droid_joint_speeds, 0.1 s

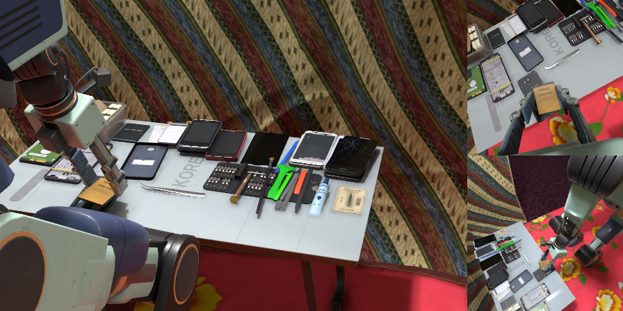R joints -26 84 -8 119 11 -42 -149, 396 44 57, 40 -9 -91, -24 -97 -1, 52. Torso joints 163. Camera -516 -461 644, 84 26 -48, 28 -96 -2

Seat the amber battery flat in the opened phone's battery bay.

[-0.32, 0.07, -0.26, 0.04, -0.50, -0.18, 0.10, 0.65, -0.024]
